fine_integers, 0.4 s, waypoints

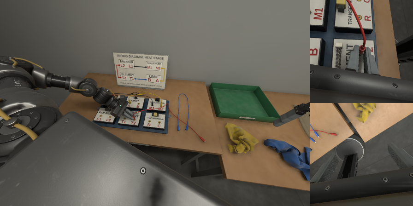R 435 -304 340, 0 0 -100, 0 -100 0, 110. L 336 314 72, 12 -70 -71, -98 -17 0, 12. Base. Head 28 53. Camera 115 35 641, 54 29 -79, 47 -88 0
43520,-30410,33978,-31413,3,-1,11000,33595,31379,7161,19311,-16184,7988,1151,0,0,0,4894,9180

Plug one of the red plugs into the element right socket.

43591,-30403,33957,-31414,4,8,11000,33606,31391,6701,19309,-16184,7991,46,-1,0,-4,4870,9180
